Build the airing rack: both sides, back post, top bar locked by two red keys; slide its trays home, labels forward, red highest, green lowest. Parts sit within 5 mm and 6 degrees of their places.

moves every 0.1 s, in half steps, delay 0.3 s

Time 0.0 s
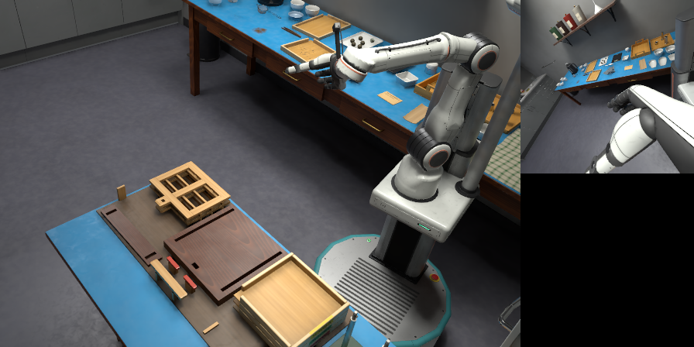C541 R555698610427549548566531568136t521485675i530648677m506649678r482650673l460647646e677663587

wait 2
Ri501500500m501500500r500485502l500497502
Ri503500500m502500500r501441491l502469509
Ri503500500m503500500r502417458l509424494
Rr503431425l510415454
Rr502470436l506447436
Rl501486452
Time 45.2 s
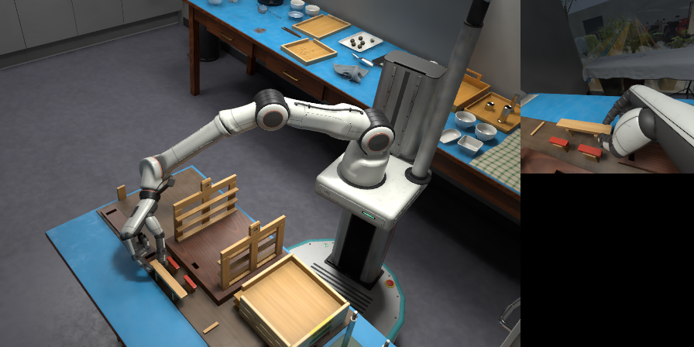C541 R444801486546571447424499434006t521548676i522587677m509562597r486557586l470557578e526706559

R501488498t501513496m500500496r499501497l500501497
R500476497500502497500
R498464496498508486500m500502498r500502498l500501498
R495456496498516476500
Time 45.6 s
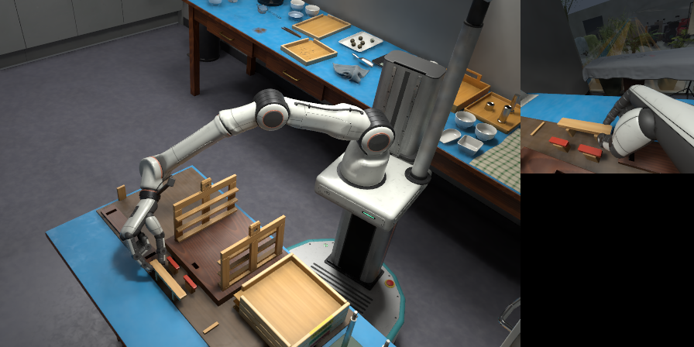C541 R444800486546571447424499434006t521548676i522588677m509562591r486558581l469558574e526706559

R492448494497522468500
R490440490494526461500
R491438488494528458500
R493438490495528456500
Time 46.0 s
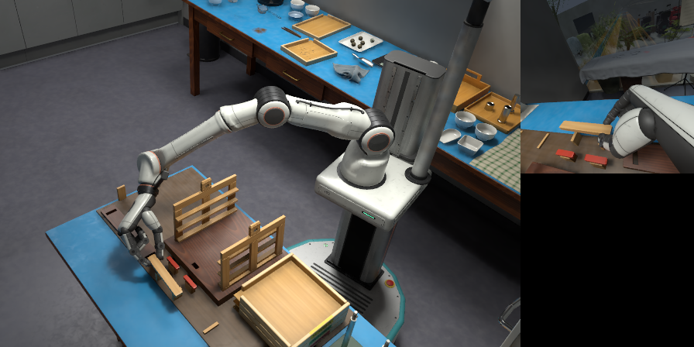C541 R443791484551562440419512443007t520548676i522588677m509564589r486560580l469559572e526703559

R496442489497528458500
R497444490497528458500t500513496r499501500
R502448491495528456500
R503448492495530456500
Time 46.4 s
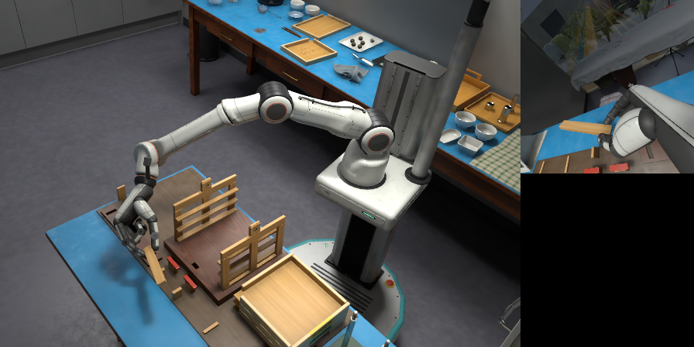C541 R441776481553542426416538461007t521548676i522588677m509564589r486560579l469559572e528698559

R505450494497528458500
R506452495495528456500
R509456494495528456500
R511458496497528458500
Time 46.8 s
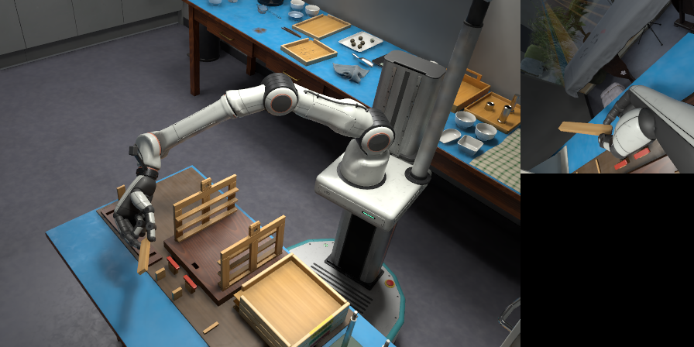C541 R441764479546522414426563477007t519548676i522588677m509564589r485561580l469559572e531691559

R514458495497528458500
R515462496497526458500
R517464498495526456500
R517466498497526458500
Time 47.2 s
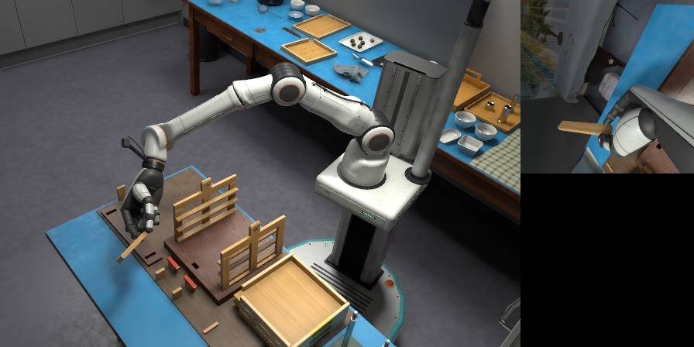C541 R442755477530506405447584489007t519548676i522588677m509564589r485561580l469559572e536682559

R521468498496528455500
R523470500496528455500
R523474500497528458500
R523476500497526458500
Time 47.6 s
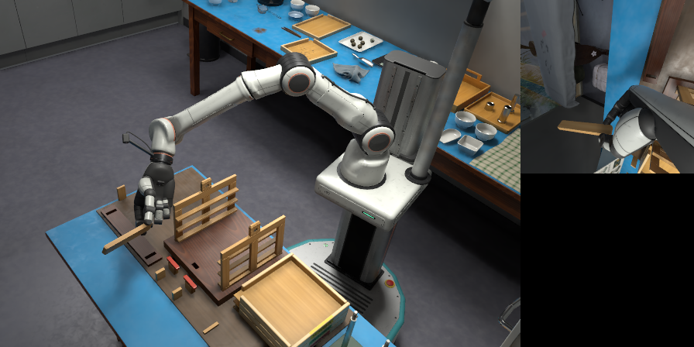C541 R444747476509496400477597494007t519548676i522588677m509564589r485561580l469559572e542673560

R527478500496526455500
R529480502496528455500
R528482503497528458500
R528484503497528458500
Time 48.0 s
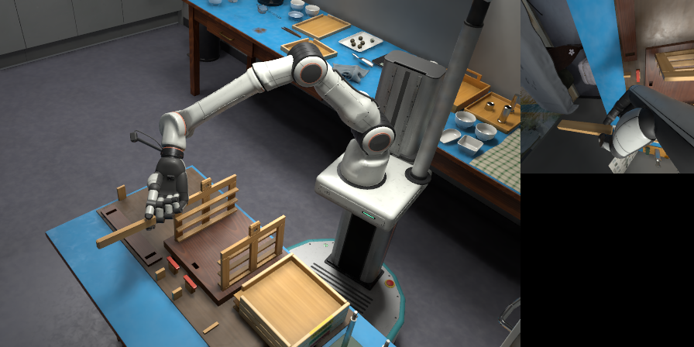C541 R448742476485495401510599493006t519548676i522588677m509564589r485561580l469559572e550666560

R529488504497526458500
R529492504498526456500
R531494506498526456500
R531496506497526458500
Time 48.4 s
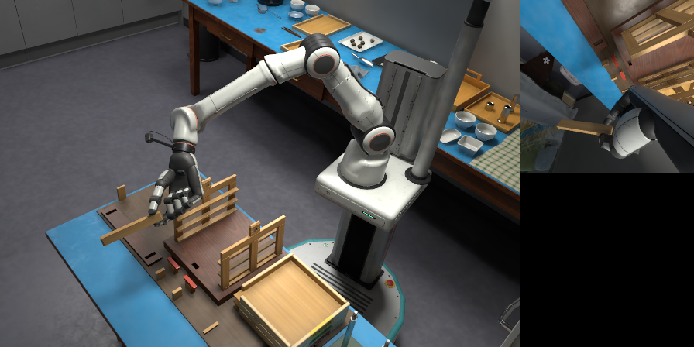C541 R452740477462501407540591485006t519548676i522588677m509564589r485561580l469559572e557659560

R531498508495528456500
R531502508498528456500
R533508510498528456500
R533510510497528458500
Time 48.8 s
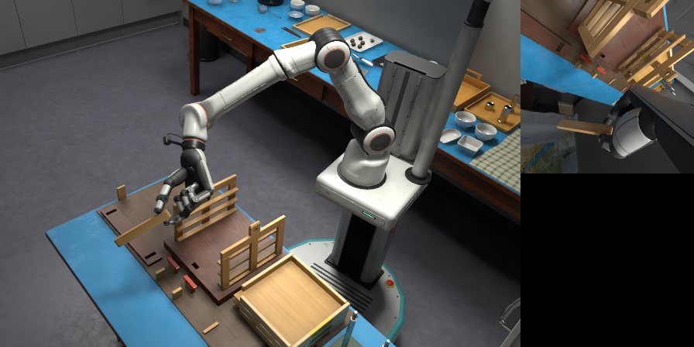C541 R458740479446515417563572472006t519548676i522588677m509564589r485561580l469559572e563655561

R533514510498528456500
R532516511498526456500
R530520513496528455500
R529524514497528458500
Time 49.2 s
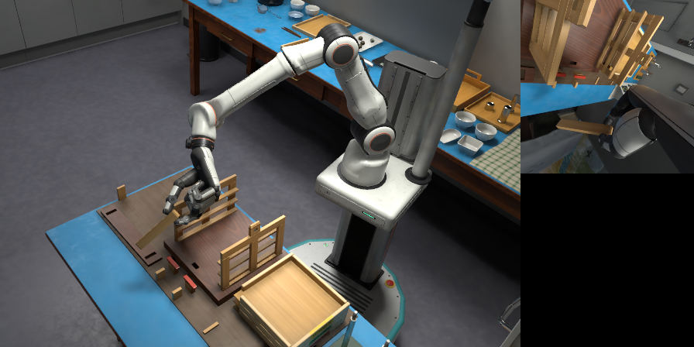C541 R464744482437534430576548456006t519548676i522588677m509564589r485561580l469559572e567652561

R532530514497528458500t500512497i502486496
R531534516498528456500
R526536515498526459500
R523538512498522463500
